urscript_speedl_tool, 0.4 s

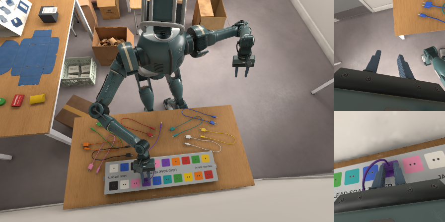R -74 971 16, 8 68 -73, -99 0 -11, 21. L 481 788 599, 24 93 -28, -93 31 20, 42. Base. Camera 1045, 4 91 41, 100 -4 0

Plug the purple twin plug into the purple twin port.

speedl(in_tool([-0.014, 0.000, 0.014, -0.01, -0.01, 0.01]), a=5) # right
rq_move(254) # right
speedl(in_tool([0.000, 0.000, 0.000, 0.00, 0.00, 0.00]), a=5) # left
rq_move(157) # left
set_base([0.000, 0.000, 0.000])
